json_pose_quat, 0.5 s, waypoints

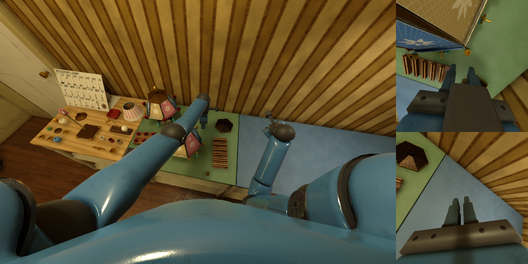R 489 -432 275, 60 -32 -74, 29 -77 57, 13. L 623 -73 145, -6 -2 -100, 100 -3 -6, 30. Base. Camera 100 -5 884, 54 -3 -84, -6 -100 0
{"right": {"position": [0.489, -0.432, 0.275], "rotation": [0.244, 0.902, 0.231, 0.269], "gripper": 0.013}, "left": {"position": [0.623, -0.073, 0.145], "rotation": [0.013, -0.717, -0.696, 0.030], "gripper": 0.030}, "base": [0.000, 0.000, 0.000]}

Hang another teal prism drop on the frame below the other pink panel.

{"left": {"position": [0.659, 0.085, 0.190], "rotation": [0.065, -0.853, -0.511, 0.083], "gripper": 0.025}}
